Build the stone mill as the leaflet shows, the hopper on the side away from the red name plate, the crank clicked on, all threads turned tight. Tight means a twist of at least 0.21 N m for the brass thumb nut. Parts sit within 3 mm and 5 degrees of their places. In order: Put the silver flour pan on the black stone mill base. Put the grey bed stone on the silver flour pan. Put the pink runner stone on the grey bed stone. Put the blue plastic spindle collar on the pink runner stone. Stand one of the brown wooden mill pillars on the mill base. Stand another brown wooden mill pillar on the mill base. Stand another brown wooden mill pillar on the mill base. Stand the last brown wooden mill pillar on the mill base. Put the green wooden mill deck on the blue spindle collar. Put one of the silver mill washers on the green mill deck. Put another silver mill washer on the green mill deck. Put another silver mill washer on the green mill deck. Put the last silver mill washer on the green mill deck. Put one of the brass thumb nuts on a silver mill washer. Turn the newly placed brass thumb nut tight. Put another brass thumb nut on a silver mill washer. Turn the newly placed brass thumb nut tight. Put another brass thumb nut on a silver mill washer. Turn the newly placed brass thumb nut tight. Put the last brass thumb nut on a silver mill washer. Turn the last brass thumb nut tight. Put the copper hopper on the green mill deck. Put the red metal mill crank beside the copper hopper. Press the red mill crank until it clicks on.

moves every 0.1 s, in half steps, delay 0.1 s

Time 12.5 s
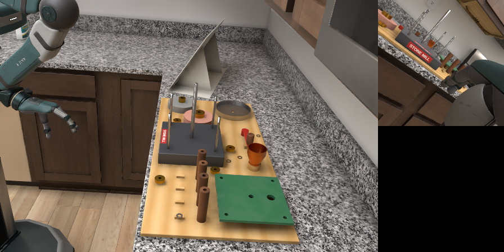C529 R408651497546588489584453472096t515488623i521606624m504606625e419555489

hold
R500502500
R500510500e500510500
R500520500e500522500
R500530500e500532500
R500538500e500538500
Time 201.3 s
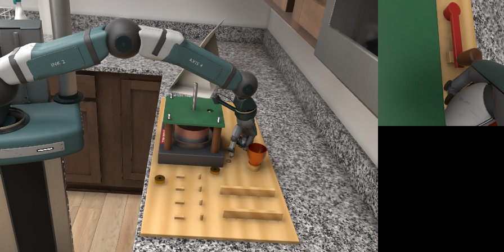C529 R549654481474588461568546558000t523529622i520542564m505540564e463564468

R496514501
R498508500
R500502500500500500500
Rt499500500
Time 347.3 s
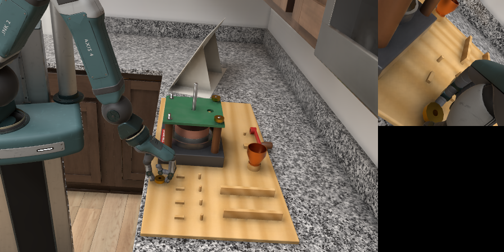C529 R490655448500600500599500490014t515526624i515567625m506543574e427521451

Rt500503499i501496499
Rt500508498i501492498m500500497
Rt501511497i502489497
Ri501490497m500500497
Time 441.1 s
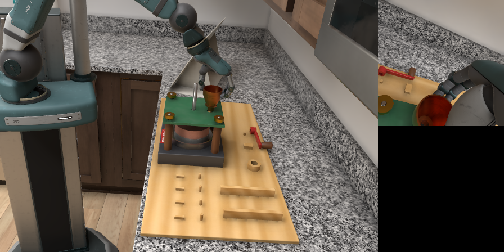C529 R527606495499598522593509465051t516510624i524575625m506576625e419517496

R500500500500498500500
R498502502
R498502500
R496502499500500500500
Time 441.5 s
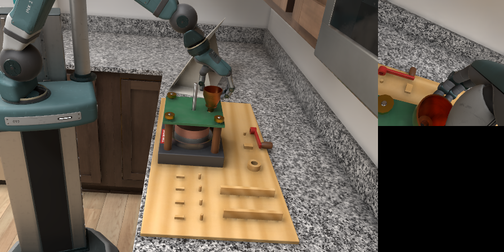C529 R527607495498598522593509465051t516510624i524575625m506576625e419517496

hold
R498504498
R502504498
hold
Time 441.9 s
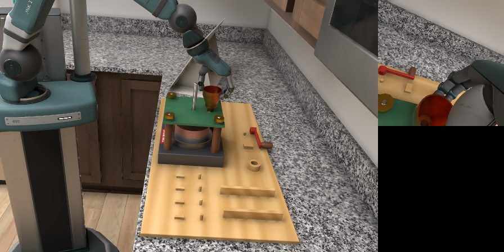C529 R526607495499598522593509465051t516510624i524575625m506576625e419517496

R502506500t500515499m500493498
R500508502
R498508502
R498508500
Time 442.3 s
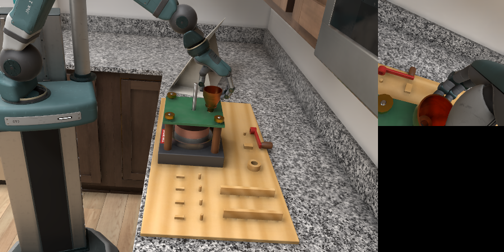C529 R527607495498598522593509465050t516510624i524574625m506576625e419517496

hold
hold
R498500500
R498494500
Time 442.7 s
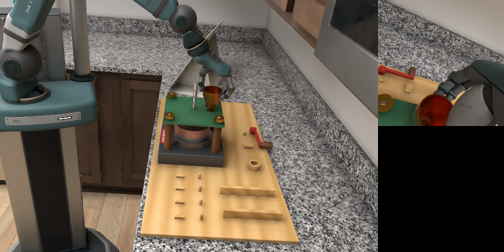C529 R527607495499598522593509465050t516510624i524574625m506576625e419517496

R500490500
R500486500
R500490500
hold
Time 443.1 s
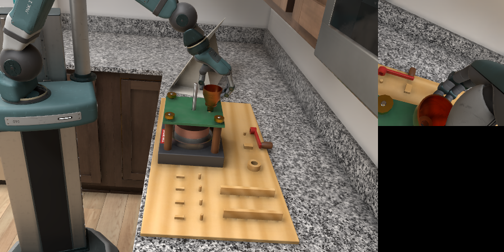C529 R527605495498598522593509465050t515510624i524574625m506576625e418516496

hold
hold
R500502500500498500500
R500504500498496498500
R500506500
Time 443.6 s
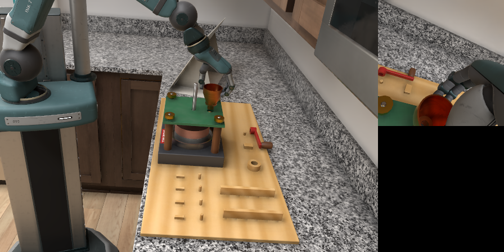C529 R527605495498598521593509465050t515510624i524574625m506576625e418516496

R500504500498498498500
R500504500
R500506500
R500506500500500500500
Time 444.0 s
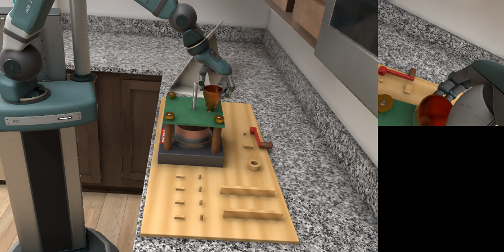C529 R527606495499598520594508467050t515510624i524574625m506576625e419517496

R502502500
R500500500
R498500502
hold
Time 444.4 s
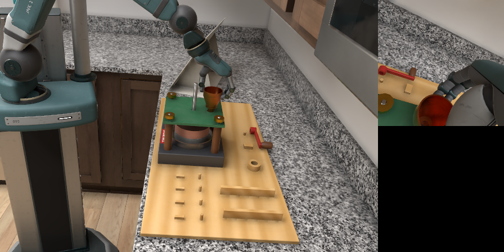C529 R527607495499598520594508467050t515510624i524574625m506576625e419517496

R496500501
R497500496
hold
R502502498
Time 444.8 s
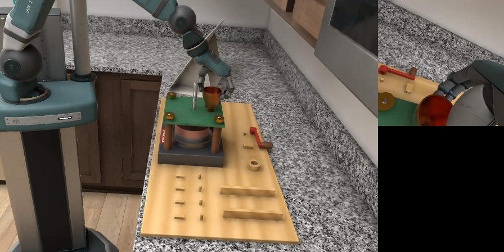C529 R527607495499598520594508467050t515510624i524574625m506576625e419517496

hold
R500504500
R500504502
hold
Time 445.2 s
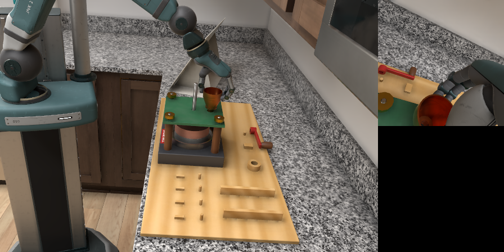C529 R527608495499598520594508467050t515510624i524574625m506576625e419517496

R500500500
hold
hold
hold
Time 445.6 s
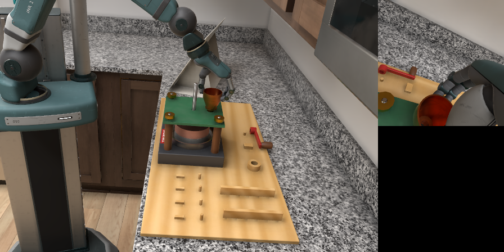C529 R527608495499598520594508467050t515510624i524574625m506576625e420517496

R498504500
R498510500
R500512500
R500510500
hold
